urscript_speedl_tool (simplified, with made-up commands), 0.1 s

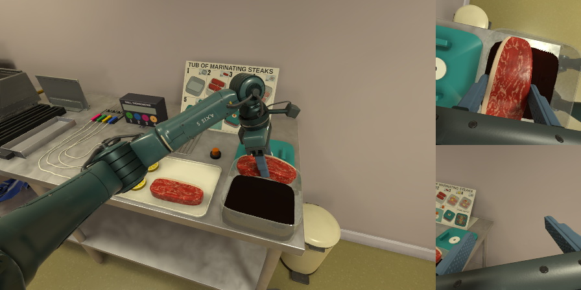R 410 141 229, 8 13 99, 93 -36 -3, 110. L 128 364 388, 32 94 -10, -30 0 -95, 61. Base. Head 14 38. Camera 1328, 0 61 79, 100 0 0

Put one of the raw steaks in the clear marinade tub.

right: speedl(in_tool([0.000, 0.000, 0.000, 0.00, 0.00, 0.00]), a=5)
right: rq_move(0)
left: speedl(in_tool([-0.017, 0.007, 0.057, 0.00, 0.00, 0.00]), a=5)
left: rq_move(117)
set_base([0.000, 0.000, 0.00])
set_head([0.00, 0.00])
